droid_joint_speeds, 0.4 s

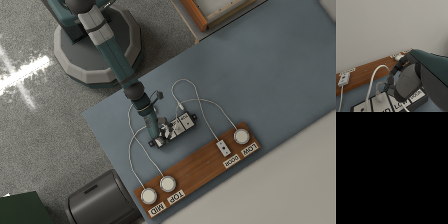R joints 1 39 92 -15 60, 806 22 81, 60 51 -61, 70 -71 9, 1, tips 18 35 106, 19 58 108, 6 45 63. Torso joints 469. Camera 898 -62 1394, -13 9 -99, 55 83 0

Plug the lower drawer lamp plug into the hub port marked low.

[0.00, 0.04, 0.03, -0.08, 0.09, 1.00, 0.000, 0.000, 0.000, 0.000, 0.000, 0.000, 0.000, 0.000, 0.000, 0.000]
